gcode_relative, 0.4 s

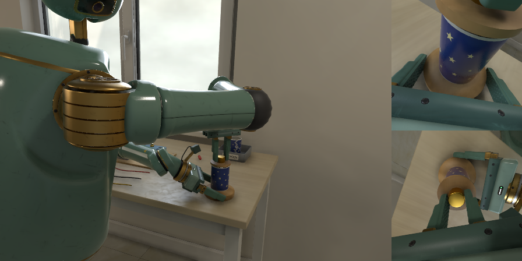R 535 46 132, 2 0 -100, -99 13 -2, 27. L 533 46 18, 81 -34 -48, -39 -92 -1, 98. Base. Camera 8 -725 477, 47 84 -27, 88 -48 3

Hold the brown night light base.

T1 G91 G1 X0.1 Y0.1 Z0.0 A0.6 B0.3 C-47.9 S0.5
T2 G91 G1 X0.0 Y0.0 Z0.0 A0.0 B0.0 C0.0 S88.0
